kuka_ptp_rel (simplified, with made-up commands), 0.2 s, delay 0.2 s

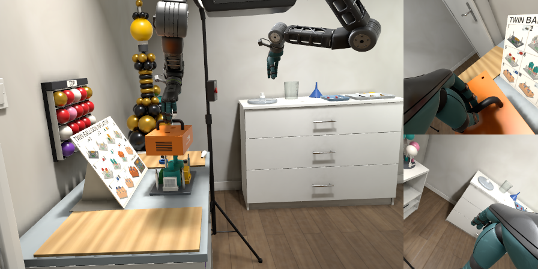R joints 5 43 -47 134 0 -83 61, 369 -139 394, 0 0 -100, 100 -1 0, 96, tips 15 -12 123, 21 106 124, 4 106 125, -13 107 122. L joints -60 -1 9 130 0 -106 168, -14 318 266, 0 0 -100, 100 -7 0, 8, tips 16 -36 124, 24 -59 125, 7 -59 125, -10 -42 56. Torso joints 645. Base. Camera -1239 100 476, 97 7 -22, 6 -100 -6

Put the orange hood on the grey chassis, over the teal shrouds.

R: PTP_REL {A1 0.00, A2 0.05, A3 0.04, A4 0.14, A5 0.06, A6 -0.12, A7 -0.01}
L: PTP_REL {A1 0.28, A2 0.04, A3 -0.09, A4 -0.84, A5 -0.04, A6 0.54, A7 0.06}
L: GRIP(0.0)
SET_torso({t1 -0.8})
